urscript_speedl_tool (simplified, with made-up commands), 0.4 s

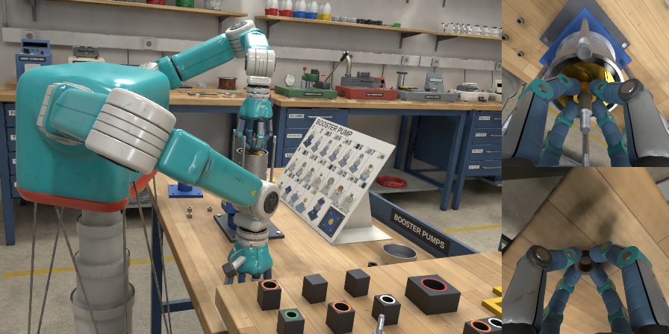R 26 485 765, -1 100 0, -34 0 94, 15, tips 0 -14 122, 15 0 122, 0 15 123, -14 0 122. L 25 266 1145, 0 100 -1, 94 1 33, 15, tips 0 14 122, 15 0 122, 0 -15 122, -14 0 123. Base. Camera 498, 2 27 96, 100 -7 0

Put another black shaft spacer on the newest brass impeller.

right: speedl(in_tool([0.000, 0.000, 0.000, 0.00, 0.00, 0.00]), a=5)
right: rq_move(255)
right: set_thumb([0.000, 0.000, 0.000])
right: set_index([0.000, 0.000, 0.000])
right: set_middle([0.000, 0.001, 0.003])
right: set_ring([-0.002, 0.000, 0.002])
left: speedl(in_tool([0.000, 0.001, 0.031, 0.00, 0.00, 0.00]), a=5)
left: rq_move(252)
left: set_thumb([0.000, 0.028, 0.015])
left: set_index([0.040, 0.000, 0.023])
left: set_middle([0.000, -0.041, 0.023])
left: set_ring([-0.043, 0.000, 0.025])
set_base([0.000, 0.000, 0.000])
